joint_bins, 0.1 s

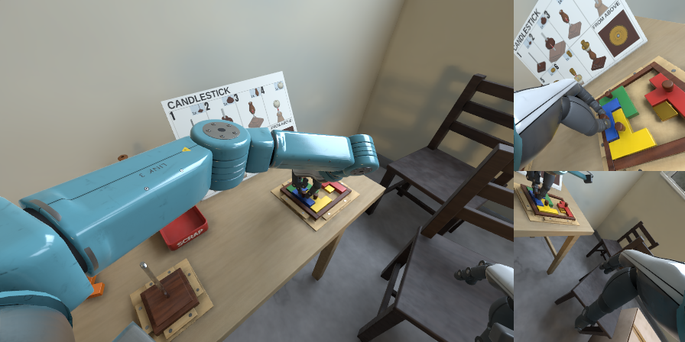R joints 33 26 -18 142 22 -115 33, 439 -201 121, 0 0 -100, 100 5 0, 96, tips 15 -12 123, 21 106 124, 4 106 125. L joints 92 4 -96 56 58 -104 132, 615 135 46, 0 -1 -100, -17 -99 1, 3, tips 15 -33 124, 16 -56 126, 6 -45 63. Torso joints 216. Base. Head 30 42. Camera 180 41 515, 64 37 -67, 50 -87 0

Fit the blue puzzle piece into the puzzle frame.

128 128 128 128 128 128 128 255 128 128 128 128 128 128 128 128 128 128 128 128 128 128 128 128 0 128 128 128 128 128 128 128 128 128 128 128 128 128 128 128
